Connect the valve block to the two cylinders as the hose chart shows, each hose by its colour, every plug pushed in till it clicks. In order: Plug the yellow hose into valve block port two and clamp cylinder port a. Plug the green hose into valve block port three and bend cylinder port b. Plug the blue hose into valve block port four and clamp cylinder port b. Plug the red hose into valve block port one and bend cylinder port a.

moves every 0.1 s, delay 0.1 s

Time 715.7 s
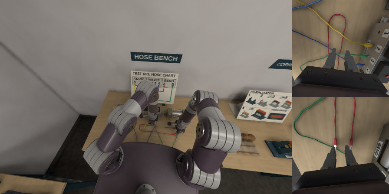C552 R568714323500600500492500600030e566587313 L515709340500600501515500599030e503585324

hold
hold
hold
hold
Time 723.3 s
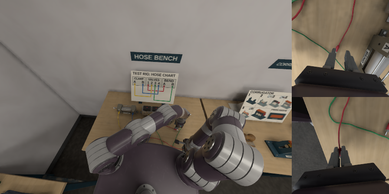C552 R575714288500600500509500600011e578587291 L570714335499600500509500600030e526610308

hold
hold
hold
hold
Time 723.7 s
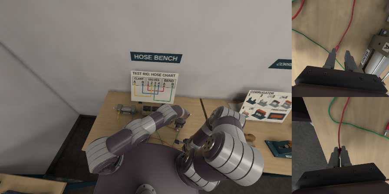C552 R575714288500600500509500600011e577587291 L570714335500600500509500600030e526610308

hold
hold
hold
L499500498500501499514
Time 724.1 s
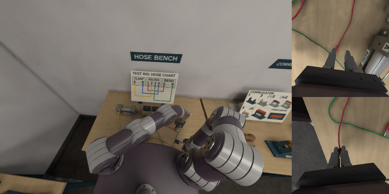C552 R575714288500600500509500600011e577587291 L570714335500600500509500600030e526610308

L500506495500510499500
L501512491500518500500
L501519491501518500500
L500523494501514499500
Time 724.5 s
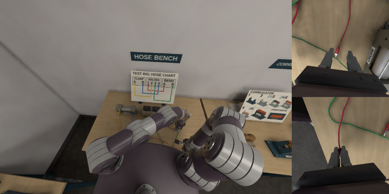C552 R575714288500600500509500600011e578587291 L571718332500600500526501597044e527612307

L499518497500508499500
L499510499
L499504499
L498502499500500500460
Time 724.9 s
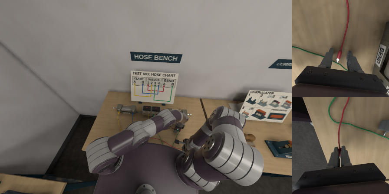C552 R575714288500600500509500600011e577587291 L571725332500600500536500593044e527619307

L499500499500500500460
L499499499500500500471
hold
hold
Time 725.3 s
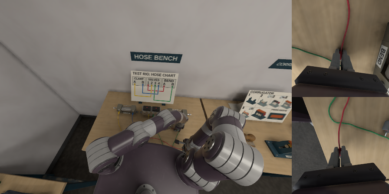C552 R575714288500600500509500600011e577587291 L571725331500600500536500593011e527620307

hold
L499496500
L497484500501498500500
R498499501500498499500 L491472501501494500500
R495498511500490499500 L473473504500483500500
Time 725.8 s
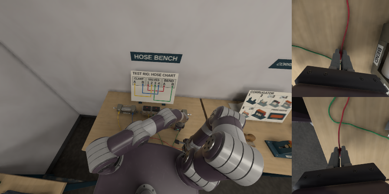C552 R575714288500600500509500600011e577587291 L570721332501600501534499594011e527616307

R491497523500482500500 L455480508499471500500
R488496533500475500500 L444487511499464500500
R487495539500470500500 L440492512499461501500
R487495540500468501500e488497530 L439495511499460501500e488488512
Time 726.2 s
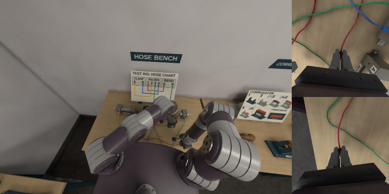C552 R572713297501600500484501599011e571586296 L554714336502600500498500600011e521598313

R488495540500468501500e491497533 L440495511500460501500e487490510
R488496540501468500500e488498529 L440494512500460501500e470484521
R487496540501468500500e486499517 L440494512499460500500e467485523
R487496540501468500500e485502508 L440495511499460500500e466489522
